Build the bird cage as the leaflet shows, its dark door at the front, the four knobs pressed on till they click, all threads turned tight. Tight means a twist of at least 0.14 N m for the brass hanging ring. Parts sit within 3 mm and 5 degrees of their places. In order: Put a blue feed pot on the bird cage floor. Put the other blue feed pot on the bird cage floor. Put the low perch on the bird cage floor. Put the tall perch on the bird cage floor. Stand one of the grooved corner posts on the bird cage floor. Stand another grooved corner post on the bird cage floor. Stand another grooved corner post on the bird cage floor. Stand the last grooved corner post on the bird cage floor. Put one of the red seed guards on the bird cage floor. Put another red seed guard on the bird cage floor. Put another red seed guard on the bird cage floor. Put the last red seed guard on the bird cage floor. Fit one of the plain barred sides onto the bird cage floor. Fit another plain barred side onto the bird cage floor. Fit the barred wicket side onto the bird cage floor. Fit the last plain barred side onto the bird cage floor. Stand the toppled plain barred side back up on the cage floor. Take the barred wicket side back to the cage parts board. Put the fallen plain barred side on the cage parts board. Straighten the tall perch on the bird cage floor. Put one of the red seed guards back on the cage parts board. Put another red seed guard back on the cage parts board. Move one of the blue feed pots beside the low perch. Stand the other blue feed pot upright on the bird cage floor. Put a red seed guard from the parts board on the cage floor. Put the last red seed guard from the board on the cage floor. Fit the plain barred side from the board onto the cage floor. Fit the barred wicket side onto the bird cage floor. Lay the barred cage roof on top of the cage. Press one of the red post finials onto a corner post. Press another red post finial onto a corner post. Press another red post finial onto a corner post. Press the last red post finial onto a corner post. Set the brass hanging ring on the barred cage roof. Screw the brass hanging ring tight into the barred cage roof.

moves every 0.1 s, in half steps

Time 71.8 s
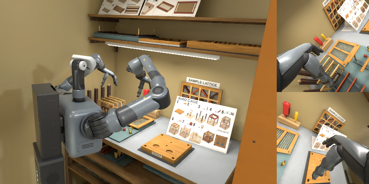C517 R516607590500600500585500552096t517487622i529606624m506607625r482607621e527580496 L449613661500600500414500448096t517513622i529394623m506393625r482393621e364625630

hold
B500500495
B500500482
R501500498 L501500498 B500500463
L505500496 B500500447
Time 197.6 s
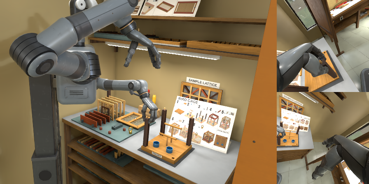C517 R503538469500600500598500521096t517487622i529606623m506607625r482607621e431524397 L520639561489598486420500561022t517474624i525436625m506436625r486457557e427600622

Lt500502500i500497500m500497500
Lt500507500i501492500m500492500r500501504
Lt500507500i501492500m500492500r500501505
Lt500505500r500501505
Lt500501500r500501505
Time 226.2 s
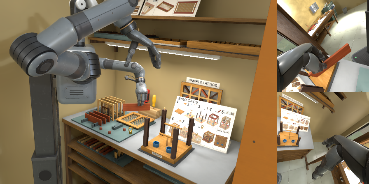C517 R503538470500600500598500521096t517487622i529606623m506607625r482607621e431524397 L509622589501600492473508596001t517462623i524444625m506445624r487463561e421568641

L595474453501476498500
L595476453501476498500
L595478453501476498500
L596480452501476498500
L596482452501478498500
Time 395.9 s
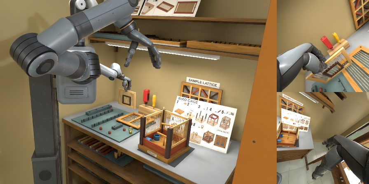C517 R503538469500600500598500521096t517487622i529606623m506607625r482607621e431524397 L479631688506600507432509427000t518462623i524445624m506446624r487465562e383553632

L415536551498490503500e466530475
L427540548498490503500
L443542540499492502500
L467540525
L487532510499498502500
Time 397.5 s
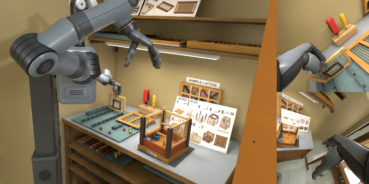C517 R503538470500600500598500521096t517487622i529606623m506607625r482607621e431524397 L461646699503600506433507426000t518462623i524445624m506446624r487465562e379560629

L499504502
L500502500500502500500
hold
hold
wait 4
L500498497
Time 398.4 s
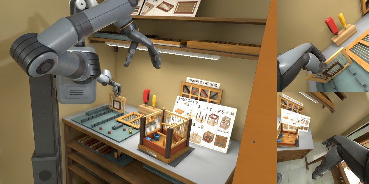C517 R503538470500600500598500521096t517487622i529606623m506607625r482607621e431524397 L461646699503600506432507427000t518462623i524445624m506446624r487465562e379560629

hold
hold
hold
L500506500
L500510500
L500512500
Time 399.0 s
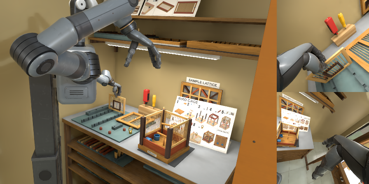C517 R503538470500600500598500521096t517487622i529606623m506607625r482607621e431524397 L461647699503600507432507427000t518462623i524445625m506446624r487465562e379561629

L497514500
L496518499
L494520501
L491520506
hold
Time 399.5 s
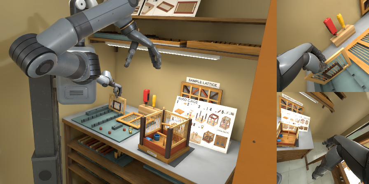C517 R503538469500600500598500521096t517487622i529606623m506607625r482607621e431524397 L462648698504600507431508428000t519462623i524444625m506446624r487465562e380563629

L486518505
R500498507 L486518505
hold
hold
L486510505
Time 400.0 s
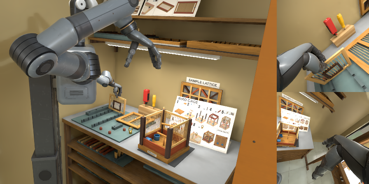C517 R503538469500600500598500521096t517487622i529606623m506607625r482607621e431524397 L462648699504600507431508428000t519462623i524444625m506446624r487465562e380563629

R498498509 L486504505
L491498506
L495494504
R500500500 L500496500
R500500497 L501496498
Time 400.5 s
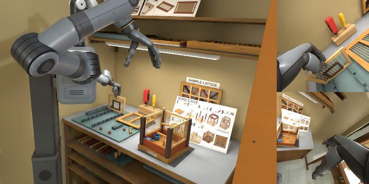C517 R503538470500600500598500522096t517487622i529606623m506607625r482607621e431524397 L460647699503600506432507427000t519462623i524444625m506446624r487465562e379561628

hold
hold
hold
hold
hold
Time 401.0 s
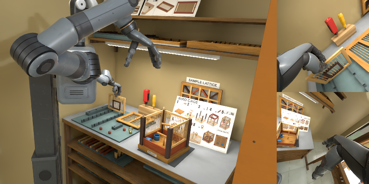C517 R503538470500600500598500521096t517487622i529606623m506607625r482607621e431524397 L460647699503600506432507427000t519462623i524444625m506446624r487465562e379561629

hold
L500500500501504498500
L500500500502506497500
L498500499501504498500
hold
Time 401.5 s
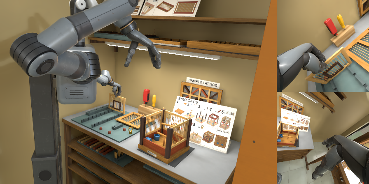C517 R503538470500600500598500521096t517487622i529606623m506607625r482607621e431524397 L461647699505600507430508429000t519462623i524444625m506446624r487465562e379560628

L500500500
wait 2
L501502498500502500500
L501506498
L501510498
L501514498
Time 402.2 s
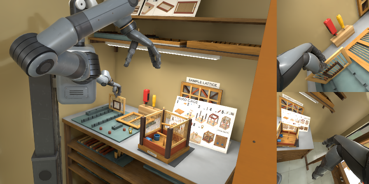C517 R503538469500600500598500521096t517487622i529606623m506607625r482607621e431524397 L461647699505600507429509430000t518462623i524444625m506446624r487465562e379561629

L500520497
L500524497
hold
L500524500
hold
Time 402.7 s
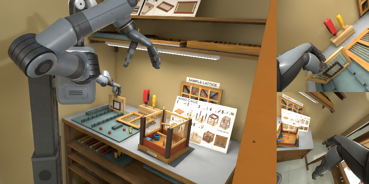C517 R502538469500600500598500522096t517487622i529606623m506607625r482607621e431524397 L461647699505600508429510430000t518462623i524444624m506446624r487465562e379562628

hold
hold
hold
L498516499
L500508497
L501500498
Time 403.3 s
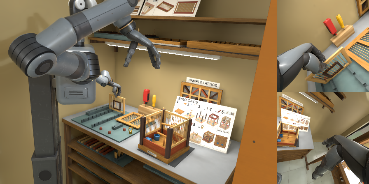C517 R503538469500600500598500521096t517487622i529606623m506607625r482607621e431524397 L461647699505600508429509430000t518462623i524445624m506446623r487465562e379561629

L502496501
L502496501
L498496499
hold
R500500500
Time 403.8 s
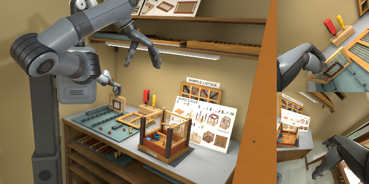C517 R503538469500600500598500521096t517487622i529606623m506607625r482607621e431524397 L461646699505600507429508430000t519462623i524444624m506446624r487465562e379560629

hold
hold
hold
hold
hold
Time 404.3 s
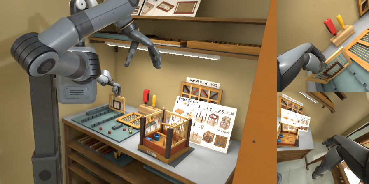C517 R503538470500600500598500521096t517487622i529606623m506607625r482607621e431524397 L460647699505600507429508430000t519462623i524444624m506446624r487465562e379560629

hold
R500500497 L503502500499502502500
L504508501
R500500500 L502510501
L500512500
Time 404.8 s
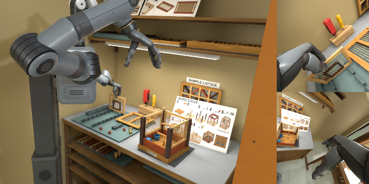C517 R503538469500600500598500521096t517487622i529606623m506607625r482607621e431524397 L461647699504600507428508431000t518462623i524444624m506446624r487465562e380560629

L498516499
L500520497
L500522497
hold
hold
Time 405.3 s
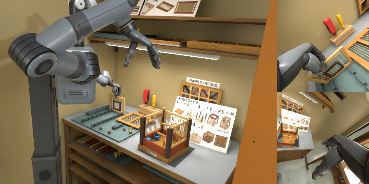C517 R503538469500600500598500522096t517487622i529606623m506607625r482607621e431524397 L460648699505600507429508430000t518462623i524444624m506446624r487465562e380561629

hold
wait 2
L502512497
L502504497
L501498498
L501494498
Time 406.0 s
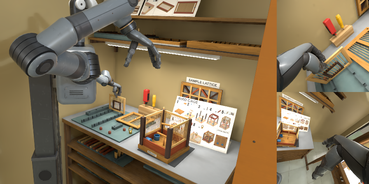C517 R503538469500600500598500521096t517487622i529606623m506607625r482607621e431524397 L461647699504600507428508431000t518462623i524444624m506446624r487465562e380560629

L501494498
R498500499 L497496500
R498500499
L497498500
hold
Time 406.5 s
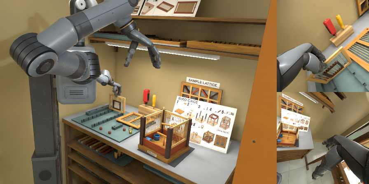C517 R503538469500600500598500521096t517487622i529606623m506607625r482607621e431524397 L461647699504600507428508431000t519462623i524444625m506446624r487465562e380559629

hold
hold
hold
L501500498502498501500
L503502500502498504500
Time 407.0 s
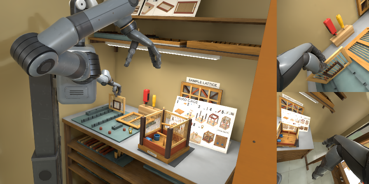C517 R503538470500600500598500521096t517487622i529606623m506607625r482607621e431524397 L461647699504600507429508430000t519462623i524444625m506446624r487465562e379559629

L504502498
L503500500502500501500
hold
hold
hold
L498502499
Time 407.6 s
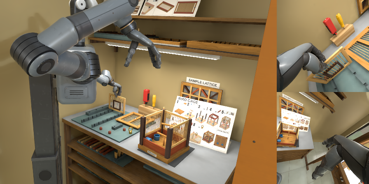C517 R503538470500600500598500521096t517487622i529606623m506607625r482607621e431524397 L461647699502600508429507430000t519462623i524444625m506446624r487465562e379560629

L497506500
L499510502
L497514500
R500500500 L497518500
L494520501
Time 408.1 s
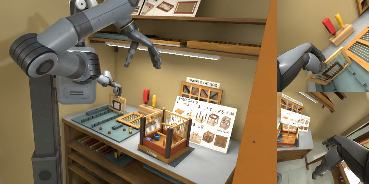C517 R503538469500600500598500521096t517487622i529606623m506607625r482607621e431524397 L462648699503600509429508430000t519462623i524444625m506446623r487465562e380562629

L489520504497500500500
R498498509
hold
hold
hold
L486510505
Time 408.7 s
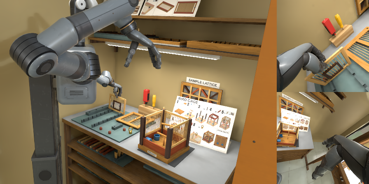C517 R503538469500600500598500521096t517487622i529606623m506607625r482607621e431524397 L462648699503600508428508431000t519462623i524444625m506446623r487465562e380562629

L486502505
L491498506499498502500
L495494504e499488502
R500500500 L500494500e502488504
hold
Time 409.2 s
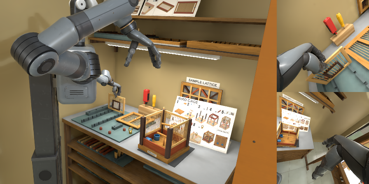C517 R503538470500600500598500522096t517487622i529606623m506607625r482607621e431524397 L460647700502600507429507430000t519462623i524444625m506446624r487465562e379559629

hold
hold
hold
hold
hold
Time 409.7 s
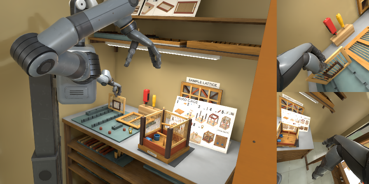C517 R503538470500600500598500521096t517487622i529606623m506607625r482607621e431524397 L461647699502600507429507430000t519462623i524444625m506446624r487465562e380559630

hold
L501500498501502498500
L500500500500504497500
L498500499500504497500
hold
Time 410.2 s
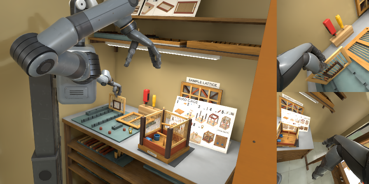C517 R503538470500600500598500521096t517487622i529606623m506607625r482607621e431524397 L461647699504600507427508432000t519462623i524444625m506446624r487465562e380558630

hold
L500500500
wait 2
L500502500
L500506500
L498510499
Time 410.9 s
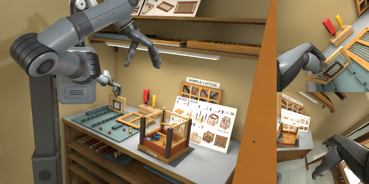C517 R503538470500600500598500521096t517487622i529606623m506607625r482607621e431524397 L461648699504600507427508432000t519462623i524444625m506446624r487465562e380559629

L498512499
L500512500
L500510500
L500506500
hold
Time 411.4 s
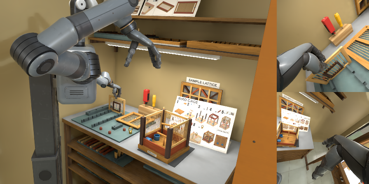C517 R503538470500600500598500521096t517487622i529606623m506607625r482607621e431524397 L461651699504600507427508432000t519462623i524444625m506446624r487465562e380561629

hold
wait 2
L500510500
L499518502
L499512502500498500500
hold
